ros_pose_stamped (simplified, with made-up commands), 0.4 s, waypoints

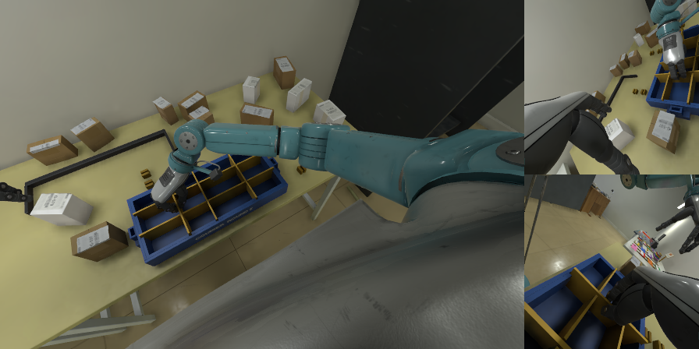R 433 41 59, -4 6 -100, -9 99 6, 0, tips 16 40 124, 21 55 125, 4 54 125. L 468 310 216, 0 0 -100, -86 50 0, 96, tips 15 12 123, 21 -106 124, 4 -106 125. Base. Head -31 58. Camera 109 -36 604, 45 -27 -85, -52 -86 0
right_pose: {position: {x: 0.4326, y: 0.0408, z: 0.0593}, orientation: {x: 0.044, y: -0.998, z: -0.030, w: 0.017}}
right_gripper: {position: 0.0000}
right_thumb: {thumb_x: 0.0158, thumb_y: 0.0400, thumb_z: 0.1239}
right_index: {index_x: 0.0210, index_y: 0.0547, index_z: 0.1255}
right_middle: {middle_x: 0.0039, middle_y: 0.0536, middle_z: 0.1249}
left_pose: {position: {x: 0.4680, y: 0.3101, z: 0.2158}, orientation: {x: -0.498, y: 0.867, z: -0.001, w: 0.001}}
left_gripper: {position: 0.0960}
left_thumb: {thumb_x: 0.0152, thumb_y: 0.0120, thumb_z: 0.1231}
left_index: {index_x: 0.0212, index_y: -0.1056, index_z: 0.1242}
left_middle: {middle_x: 0.0041, middle_y: -0.1062, middle_z: 0.1253}
base: {forward: 0.0000, left: 0.0000, turn_left: 0.000}
head: {pan: -0.544, tilt: 1.013}

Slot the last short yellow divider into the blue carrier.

right_pose: {position: {x: 0.4320, y: 0.0399, z: 0.0563}, orientation: {x: 0.043, y: -0.998, z: -0.029, w: 0.017}}
right_thumb: {thumb_x: 0.0171, thumb_y: 0.0504, thumb_z: 0.1203}
right_index: {index_x: 0.0202, index_y: 0.0476, index_z: 0.1233}
right_middle: {middle_x: 0.0042, middle_y: 0.0492, middle_z: 0.1228}
left_pose: {position: {x: 0.4681, y: 0.3103, z: 0.2157}, orientation: {x: -0.498, y: 0.867, z: -0.001, w: 0.001}}
base: {forward: 0.0000, left: 0.0001, turn_left: 0.000}
